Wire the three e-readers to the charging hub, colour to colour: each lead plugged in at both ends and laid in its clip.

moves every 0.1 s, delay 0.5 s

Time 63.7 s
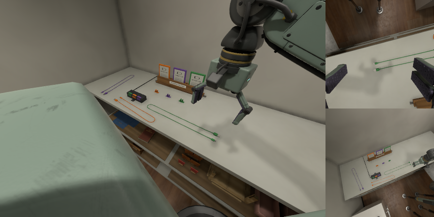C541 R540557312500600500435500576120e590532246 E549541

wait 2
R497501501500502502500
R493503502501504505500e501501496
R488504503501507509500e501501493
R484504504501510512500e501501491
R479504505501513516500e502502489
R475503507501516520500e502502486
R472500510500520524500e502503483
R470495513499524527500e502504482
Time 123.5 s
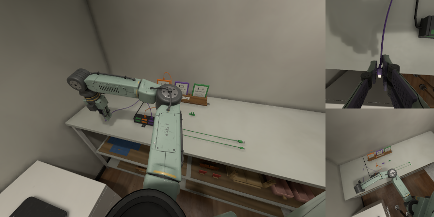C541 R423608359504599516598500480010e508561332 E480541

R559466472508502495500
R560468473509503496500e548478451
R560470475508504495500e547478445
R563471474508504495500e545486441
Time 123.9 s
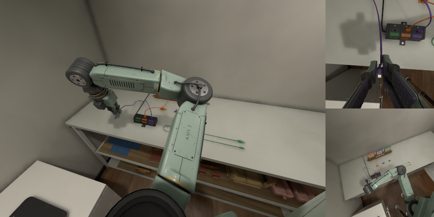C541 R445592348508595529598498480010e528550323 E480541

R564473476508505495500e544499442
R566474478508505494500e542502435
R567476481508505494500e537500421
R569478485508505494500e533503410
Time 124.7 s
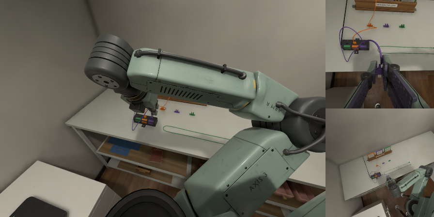C541 R494567327522584550595492471010e567541282 E480541

R551504544508500493500e504514480
R540509557509499493500e505514504
R524514566509497493500e505513525
R513517570509495493500e503512534
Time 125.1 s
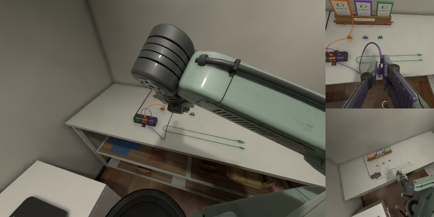C541 R523559323532575558593489464010e578546249 E480541

R503518571509493494500e502514539
R498518571509492494500e502523544
R493517570510491494500
R489519572510490494500
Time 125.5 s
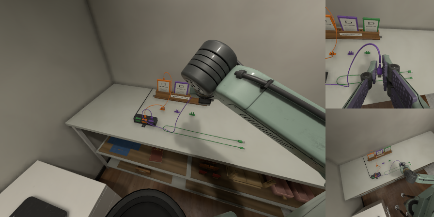C541 R545560339538566565591484462010e581554240 E480541

R486519572510489495500
R484519571509489495500
R482519570508491496500
R481518568507492497500
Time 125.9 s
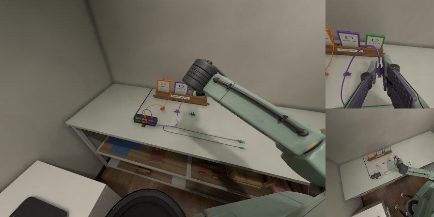C541 R549567368538554575592480468010e582559256 E480541

R480518566505494498500
R481517562503496499500
R483513547
R487510533501499500500
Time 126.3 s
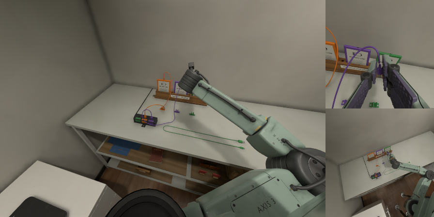C541 R545574397531542586595476478010e579569274 E480541

R492505517
hold
hold
hold
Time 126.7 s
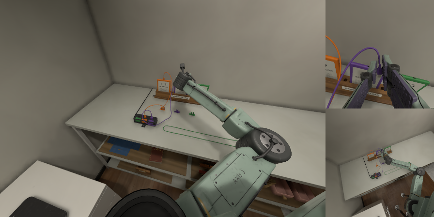C541 R538581423525535590595474484010e571575292 E480541

hold
hold
R499500501
hold
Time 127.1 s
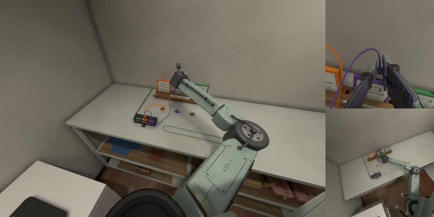C541 R535584432524534591595474484010e566576300 E480541

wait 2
R501503499
R502505498501500499500
R502506498
R502504499
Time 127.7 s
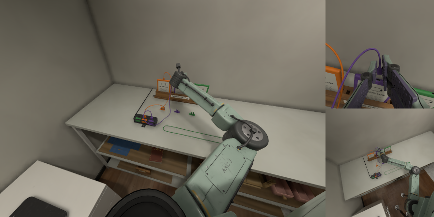C541 R535584432524534591595474484010e566576300 E480541

R501503500
R500503500
R499502500
R498502501
R497502501
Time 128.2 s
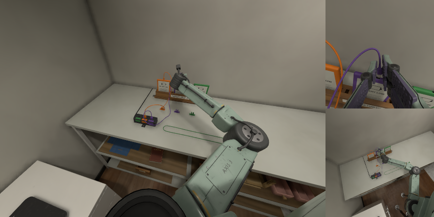C541 R535585432525533591595474484010e566578299 E480541

R496502501502500500500
R497503499508500501500
R499503497514501502500
R500504496517502504500
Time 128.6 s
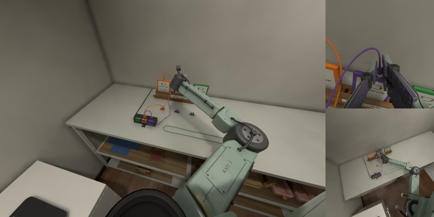C541 R535586432525533591595473484010e567578299 E480541

R500504496518502506500
R501504496517501508500
R501505496515500509500
R502505498511500508500
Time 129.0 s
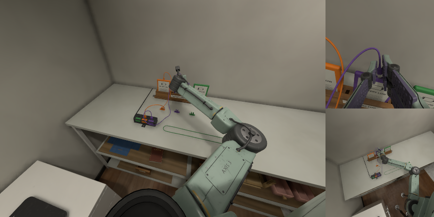C541 R534587432525529592595474482010e567581299 E480541

R501505499506500506500
R501505500502500504500
hold
hold
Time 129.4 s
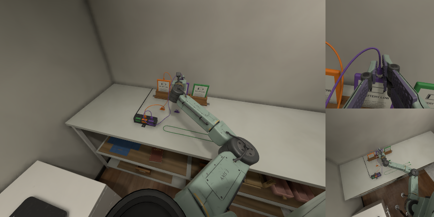C541 R535587430526507596596486475010e567597296 E480541

R500508501498500501500
R500512501496500501500
R500516502494500502500
R501518502492500502500
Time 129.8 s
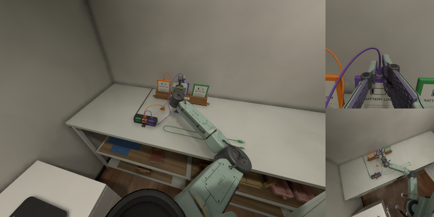C541 R536587429526498597596497474010e566606294 E480541

hold
R500514502495500502500
hold
hold
R500508501500501500500
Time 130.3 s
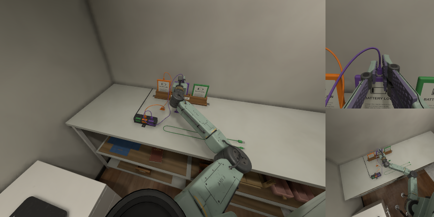C541 R536588429526498597597497474010e566606294 E480541

R500502500503501500518
R500501500503500500500
R500500500
hold
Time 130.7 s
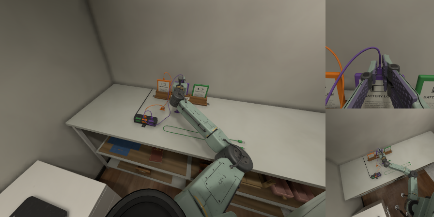C541 R536589429526502597597497475010e566604294 E480541

hold
hold
R500499499499500500494
R498493492497500501500
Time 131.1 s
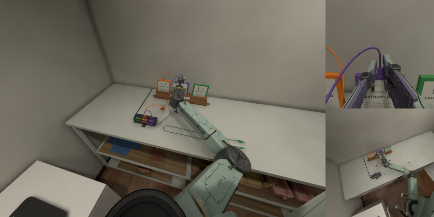C541 R535589429526498597597498474016e565607293 E480541

R495487483494500503500
R492483469485501509500
R490485459475502515500
R486487452469502517500
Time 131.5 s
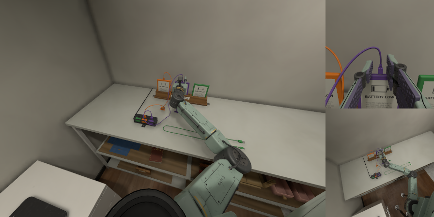C541 R536589429526499597597498474028e566606293 E480541

R483491450467503517500
R481497451467504516500
R480502450466505516500
R479511452466506516500
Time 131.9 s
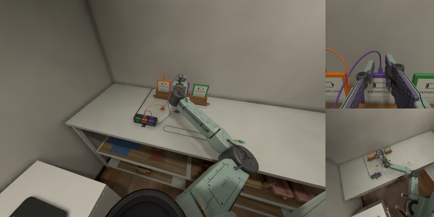C541 R534585422526510596596501474022e569600291 E480541

R477520456466507515500e489478515
R478533465466508514500e490470511
R481540474467509513500e489467510
R484544484468509512500e485476515
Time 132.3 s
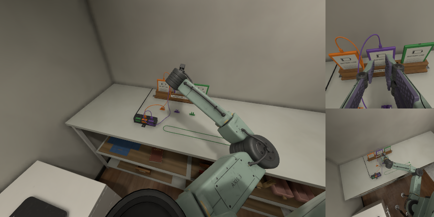C541 R527581402522555581594511467022e571582292 E480541

R487544492470508510500e482486519
R492537498477506507500e484497518
R496527500486504504500e489506514
R498514500494502502500e495506507
